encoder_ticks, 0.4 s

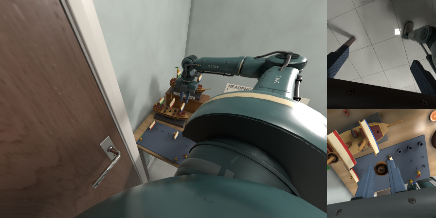R joints 50 99 -57 103 -85 82 -92, 331 -529 241, 0 1 -100, -99 -12 0, 22. L joints 81 132 -135 136 51 -53 15, 76 426 76, -1 1 -100, -1 -100 -1, 110. Torso joints 487. Base. Head -49 41. Camera 84 -63 623, 49 -57 -66, -75 -66 0
2617,3174,1394,3217,1075,2977,1002,22,2973,3551,510,3598,2623,1445,2223,110,487,0,0,2048,1491,2519

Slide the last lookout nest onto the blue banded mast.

2644,3098,1468,3087,1040,3084,991,18,2973,3552,510,3598,2623,1446,2223,110,487,0,0,2048,1492,2519
